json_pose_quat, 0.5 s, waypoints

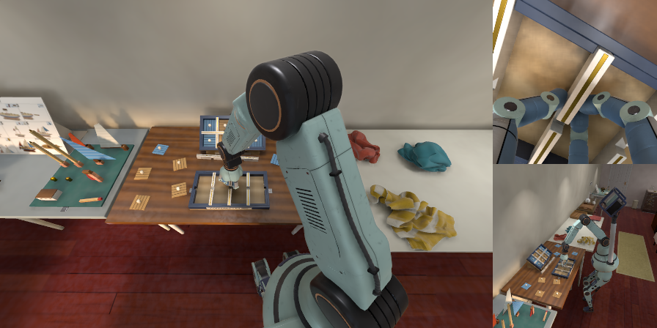R 419 172 34, 3 6 -100, -27 -96 -7, 8, tips 0 -16 147, 7 8 143, -4 8 144. Base. Camera 43 193 713, 56 -14 -82, -24 -97 0
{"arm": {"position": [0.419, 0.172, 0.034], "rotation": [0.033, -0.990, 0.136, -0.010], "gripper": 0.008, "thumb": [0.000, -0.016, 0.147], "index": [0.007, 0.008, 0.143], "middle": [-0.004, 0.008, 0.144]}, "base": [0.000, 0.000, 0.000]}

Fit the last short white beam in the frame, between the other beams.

{"arm": {"position": [0.419, 0.171, 0.025], "rotation": [0.033, -0.990, 0.136, -0.006], "gripper": 0.000, "thumb": [0.000, 0.002, 0.137], "index": [-0.006, -0.003, 0.134], "middle": [0.009, -0.005, 0.133]}}
